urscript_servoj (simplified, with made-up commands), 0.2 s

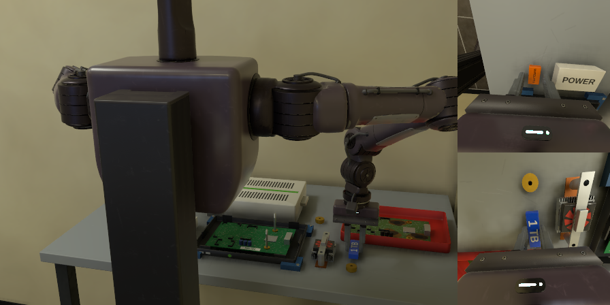R joints 91 69 -121 111 -61 -10 -51, 380 -330 862, 0 0 -100, 0 100 0, 23. L joints 89 40 -121 125 -64 -18 81, 309 144 872, 0 0 -100, 100 -1 0, 38. Torso joints 793. Base. Camera -855 -374 1503, 91 28 -30, 28 -96 -3
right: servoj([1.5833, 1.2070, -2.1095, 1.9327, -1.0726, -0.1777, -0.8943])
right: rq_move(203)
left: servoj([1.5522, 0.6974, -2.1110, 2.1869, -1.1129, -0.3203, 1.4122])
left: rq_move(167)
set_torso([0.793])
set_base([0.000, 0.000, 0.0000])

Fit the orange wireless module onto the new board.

right: servoj([1.6540, 1.2454, -2.0603, 2.0025, -1.1859, -0.1457, -0.8506])
right: rq_move(222)
left: servoj([1.5299, 0.6835, -2.1182, 2.1575, -1.0953, -0.3318, 1.3873])
